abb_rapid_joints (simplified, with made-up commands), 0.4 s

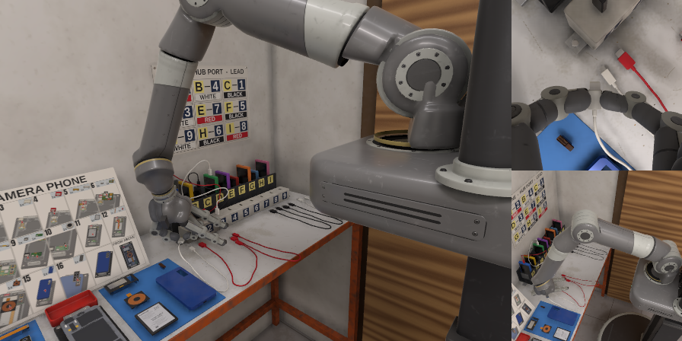R joints -20 60 0 95 -61 33 -163, 646 96 831, 23 -33 -92, -75 -66 5, 9, tips 0 -19 158, 30 125 157, 0 13 159, -30 124 158. Torso joints 880. Base. Camera -108 535 1267, 68 -68 -27, -72 -70 -4
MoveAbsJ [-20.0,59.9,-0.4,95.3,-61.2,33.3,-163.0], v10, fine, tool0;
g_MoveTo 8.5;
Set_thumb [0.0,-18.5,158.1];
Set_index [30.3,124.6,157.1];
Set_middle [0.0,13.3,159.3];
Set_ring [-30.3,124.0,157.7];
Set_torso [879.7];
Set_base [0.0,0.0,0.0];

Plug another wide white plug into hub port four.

MoveAbsJ [-12.8,53.9,5.3,98.0,-53.6,36.9,-164.7], v150, fine, tool0;
g_MoveTo 0.0;
Set_thumb [0.0,-4.9,149.4];
Set_index [30.3,126.2,155.9];
Set_middle [0.0,-6.4,146.9];
Set_ring [-30.3,123.8,157.9];
Set_base [-0.1,0.0,0.0];
